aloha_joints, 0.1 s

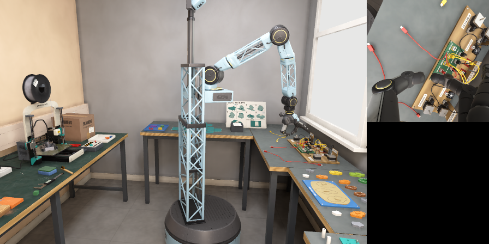R joints 36 55 19 118 -31 1 -4, 637 -135 138, 24 17 -96, 96 12 26, 12, tips 0 -19 157, 30 124 157, 0 17 160, -30 125 157. Torso joints 739. Base. Camera -506 -1774 635, 19 96 -21, 98 -19 0
[0.627, 0.951, 0.330, 2.059, -0.537, 0.011, -0.063, 0.08, 0.000, -0.019, 0.157, 0.030, 0.124, 0.157, 0.000, 0.017, 0.160, -0.030, 0.125, 0.157, 0.739, 0.000, 0.000, 0.000]

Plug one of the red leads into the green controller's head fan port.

[0.694, 0.986, 0.423, 2.006, -0.398, 0.194, 0.062, 0.08, 0.000, -0.019, 0.158, 0.030, 0.124, 0.157, 0.000, 0.017, 0.160, -0.030, 0.124, 0.157, 0.739, 0.000, 0.000, 0.000]
